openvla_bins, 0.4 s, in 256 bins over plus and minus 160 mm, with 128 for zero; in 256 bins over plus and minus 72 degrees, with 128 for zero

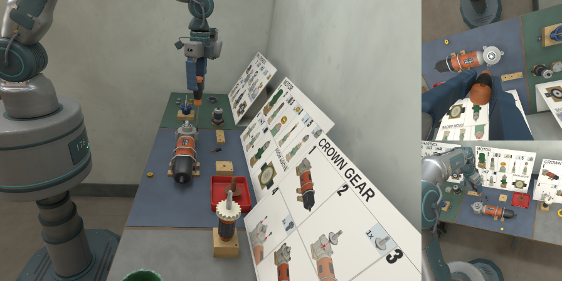R -41 -190 899, -4 89 45, 48 -38 80, 31. Base. Camera 513, 4 -88 -48

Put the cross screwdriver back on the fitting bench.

129 122 119 128 128 128 61 128 128 128
